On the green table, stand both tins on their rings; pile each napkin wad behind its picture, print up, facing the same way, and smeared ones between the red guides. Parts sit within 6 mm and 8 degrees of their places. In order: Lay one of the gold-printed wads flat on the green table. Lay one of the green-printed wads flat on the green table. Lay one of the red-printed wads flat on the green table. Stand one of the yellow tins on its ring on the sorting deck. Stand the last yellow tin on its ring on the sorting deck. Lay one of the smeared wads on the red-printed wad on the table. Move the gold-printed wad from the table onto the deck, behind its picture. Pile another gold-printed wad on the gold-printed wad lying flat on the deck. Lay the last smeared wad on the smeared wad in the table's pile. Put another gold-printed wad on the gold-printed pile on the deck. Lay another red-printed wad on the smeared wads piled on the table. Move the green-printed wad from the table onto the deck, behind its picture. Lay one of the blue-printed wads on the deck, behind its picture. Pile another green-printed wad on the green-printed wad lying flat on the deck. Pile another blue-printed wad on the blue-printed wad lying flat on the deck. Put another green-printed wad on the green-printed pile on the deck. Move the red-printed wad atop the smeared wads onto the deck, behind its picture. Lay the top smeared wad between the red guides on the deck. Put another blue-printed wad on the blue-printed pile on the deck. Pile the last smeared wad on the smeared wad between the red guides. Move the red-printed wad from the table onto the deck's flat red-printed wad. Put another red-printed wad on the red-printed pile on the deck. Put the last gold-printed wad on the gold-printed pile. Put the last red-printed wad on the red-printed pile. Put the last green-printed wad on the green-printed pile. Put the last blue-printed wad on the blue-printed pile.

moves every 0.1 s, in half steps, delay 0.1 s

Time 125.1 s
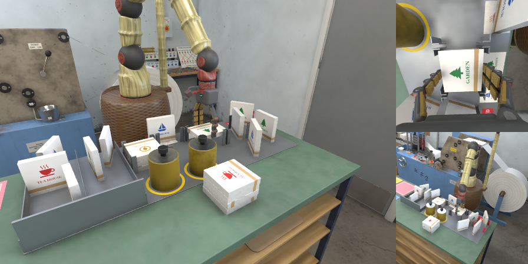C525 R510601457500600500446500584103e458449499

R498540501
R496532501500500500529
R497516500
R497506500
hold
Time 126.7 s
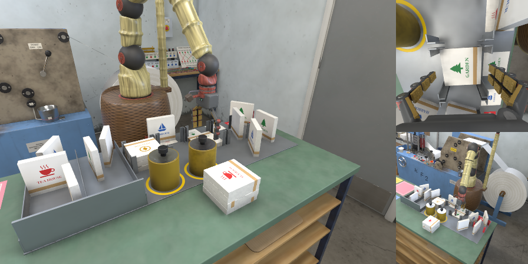C525 R511600457500600500446500584132e459450499

R573392539496522524500
R598418552492528532500
R612442559489532534500
R609456561486534534500
R590478553487528529500
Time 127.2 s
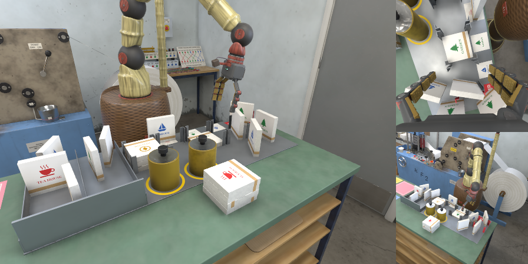C525 R532575469478598497466496594132e469448508

R568498543489520522500
R539512525493514513500
R516514513
R502508506500502500500
R500500503500500500500
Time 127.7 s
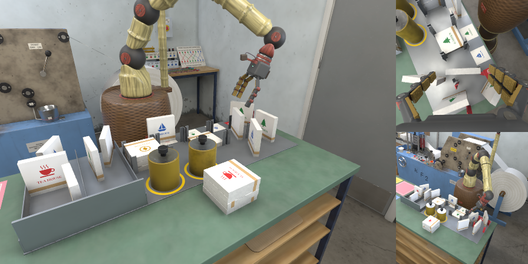C525 R548575478460592494484499599132e488459510

hold
R498498501
hold
hold
R496500501
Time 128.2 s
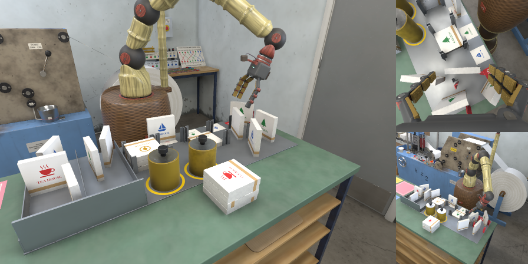C525 R549576478460591494484499599132e489460510

R494506502499502498500
R494522502
R496536501
R497546500
R497544500502500499460
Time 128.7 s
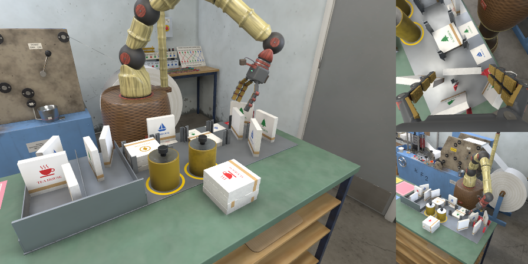C525 R548581479460592494485500599132e490462510

R496528501502500499460
R496510501499500498460
R497500503
R497498503500498500460
R498498501500498500460
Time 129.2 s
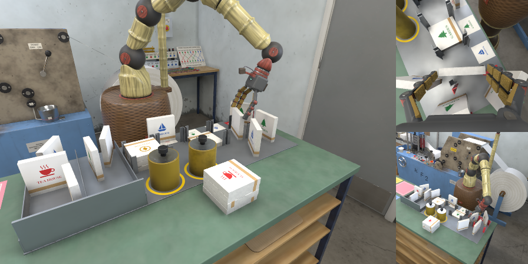C525 R548588478460592494485500599126e492465509

R499498498500500500460
R497498500502500499490
R496500501502500499490
R496500501500500500490
R496500501500500500490
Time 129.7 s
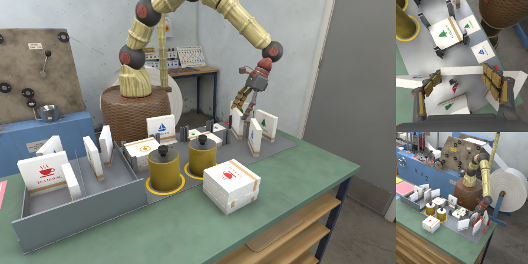C525 R549588479461592494484499599105e492465509

R496500501500500500490
R496498501499500498490
R496494501
R494482499
R496452501
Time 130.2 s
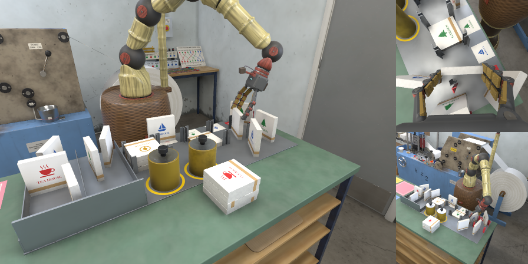C525 R548588479461592494484500599104e492465509

R497418500500502500490
R499392496496506501500
R504380486490512500500
R517386471476526499500
R528404452462540497500
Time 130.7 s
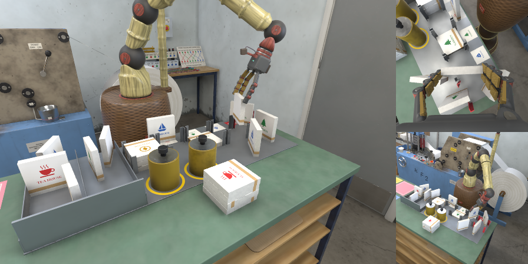C525 R549566477461592492488503599103e485456512

R536428437449552495500
R542448428442560488500
R542484425438562484500
R540516426438558481500
R540540426437556476500
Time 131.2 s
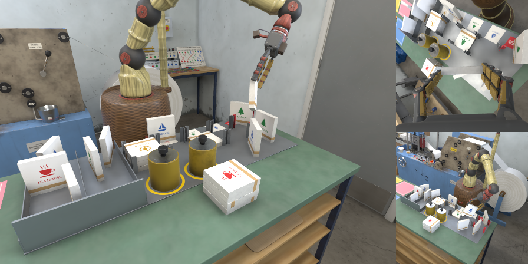C525 R559549461460587471537544581103e490459511

R542552428438554471500
R540558426438552468500
R540558426438548465500
R540562426439546462500
R540570429439544459500
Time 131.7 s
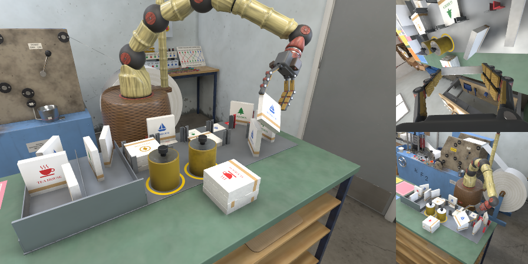C525 R571563441459574447579558519103e504477507

R540592429441540455500
R539612430442536454500
R532620438448530458500
R528618449455524464500
R516588466469514474500
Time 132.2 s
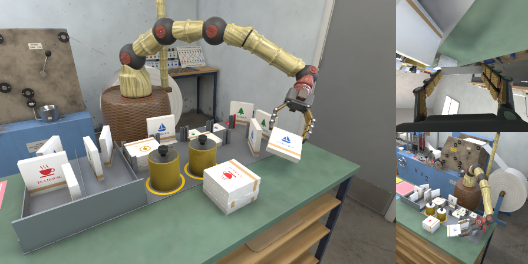C525 R583589422459557429591518463103e517509501

R506550482482506484500
R501516494491500492500
hold
hold
hold
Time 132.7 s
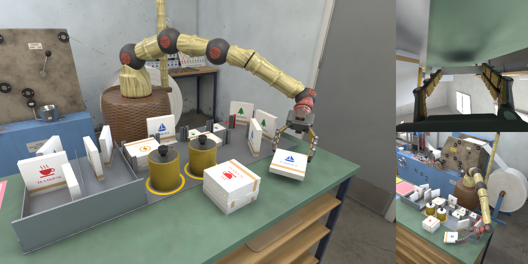C525 R586602417461550423589500455103e520525500

hold
R495502504499500498500
R496506508
R496518508499500498500
R497528503499500498529
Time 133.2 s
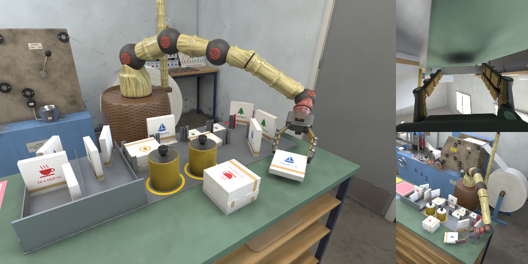C525 R586604417461550423589499455103e520526501

R497524500500500500500
R496512501
hold
hold
hold
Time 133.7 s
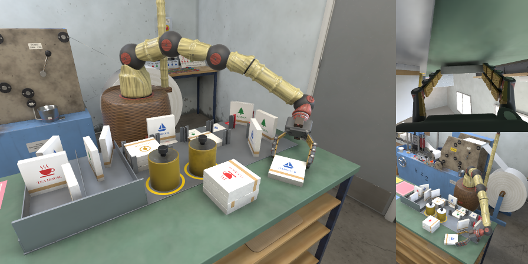C525 R586609418461550423589499454110e521531500

hold
hold
hold
R494486499503498500500
R494474499508496504500
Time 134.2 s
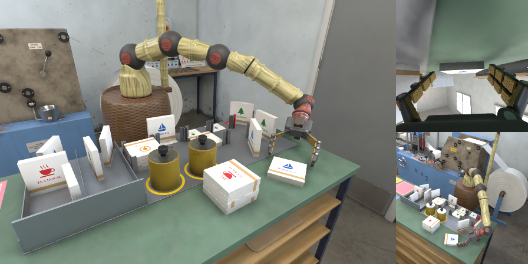C525 R586609418461550423589499454132e521531501

R493448495520488509500
R490436490535480515500
R487444484549470519500
R485474484559462522500
R489492483559456519500
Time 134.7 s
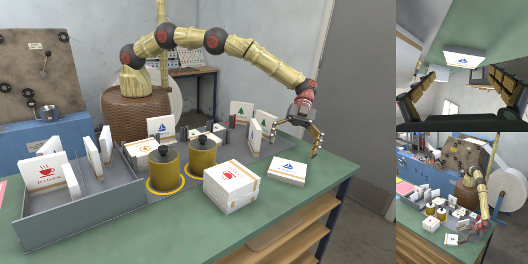C525 R585598416466564431594519472132e516513497

R492498483557454516500
R489500483554450513500
R487502484553448508500
R487500484551446502500
R487500484548444499500
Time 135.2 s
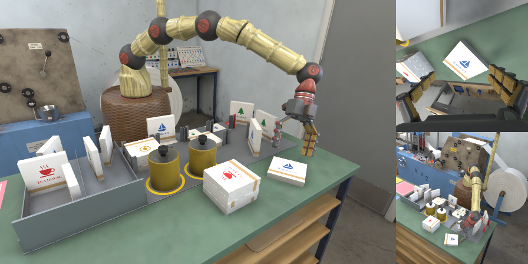C525 R583598411480589458589534530132e508500486

R487500484546440496500
R489502486546438493500
R491500486539446491500
R491500489530458489500
R493498495518474491500
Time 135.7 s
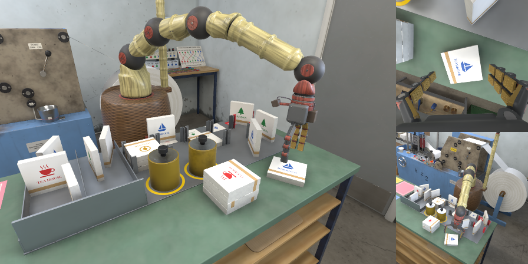C525 R581599407496600491557509582132e501499472

R493498498509488495500
R496496501
hold
R496496501500500500500
hold
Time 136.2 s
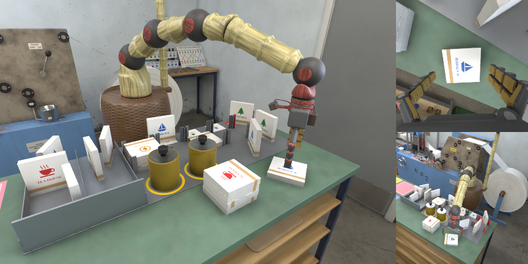C525 R580599406501600500546500589132e499501469

hold
R497500503
R498506504502498499500
R497522503
R496538501500500500500
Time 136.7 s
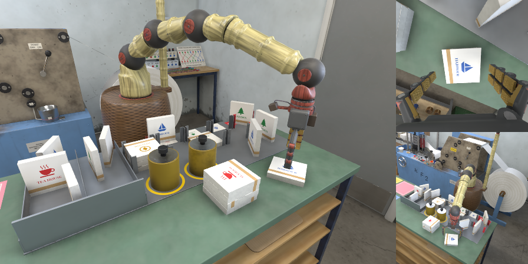C525 R580600406501600500545499589132e499501469

R496546501
R497542503500500500460
R497526503500500500460
R497510503499500498460
R496500501
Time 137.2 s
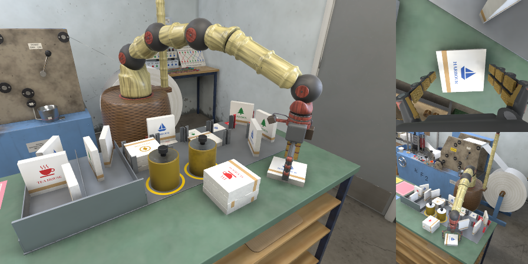C525 R581611406500600501545499589132e501508467

hold
R494496502500500500460
R497498503500500500460
R497496503500500500460
R497498503500500500490
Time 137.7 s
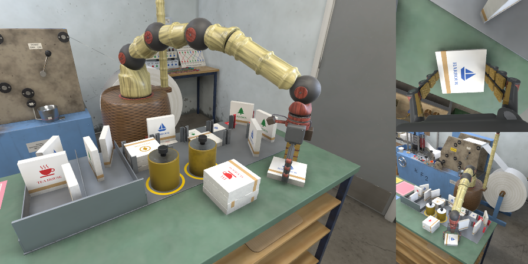C525 R580612406501600500545500589114e501508467

R496498501500500500490
R496500501500500500490
R496500501500500500490
R496500501500500500490
R497492503500500500490
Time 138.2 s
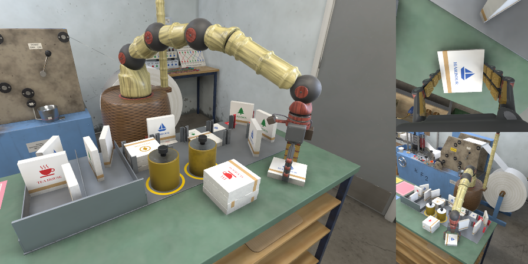C525 R581611406501600500545500589105e501508467

R497480503
R495446504
R494410505502502499490
R487378516502512499490
R476370530500526500490
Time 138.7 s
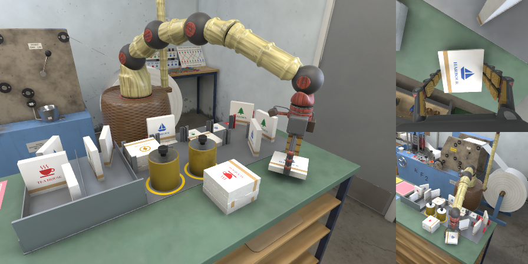C525 R581602406501600500546499589103e499501469

R465380552500544500500
R456400569501558502500
R450424582503568503500
R443452592503580503500
R436480598503586503500
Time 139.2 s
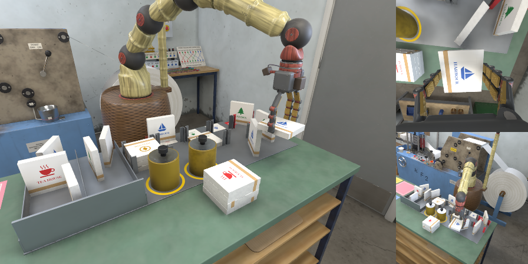C525 R571574421502600499579499561103e488472481

R434498603503588500500
R434506603503588500500
R435510604504588502500
R435510604504588502500
R434510605501588502500
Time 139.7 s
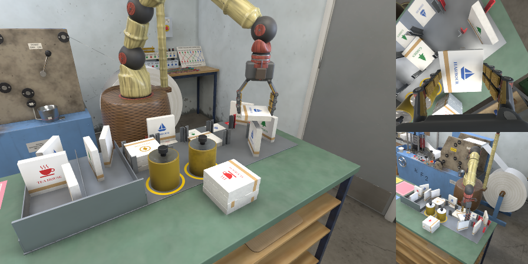C525 R554573448502600500598498482103e475454497

R437510600501584502500
R442516591503578500500
R454534571503562500500
R472556541501536502500
R487560519501516502500
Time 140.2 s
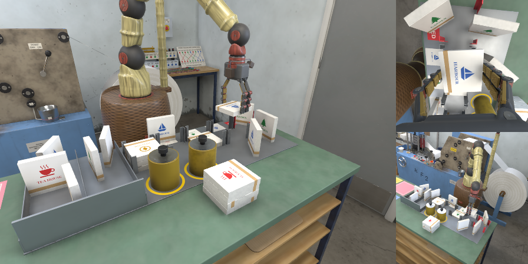C525 R539579473502600500561499421103e464445510

R495542507
R497518503502502499500
hold
R494496502499500498500
hold
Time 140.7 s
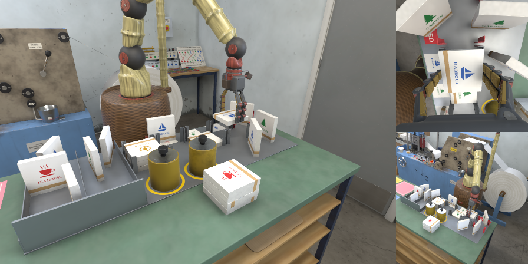C525 R538590475501600501554500416103e468449508

hold
hold
hold
R499496498
hold
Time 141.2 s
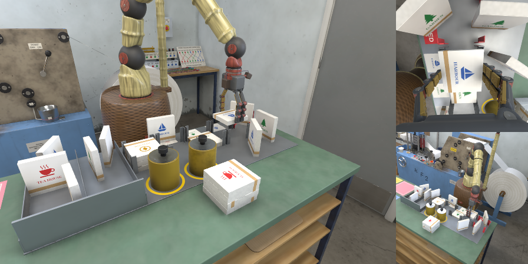C525 R538590475501600500555500416103e468449509

hold
hold
R498500501
R498504504
R497514503
R497526500
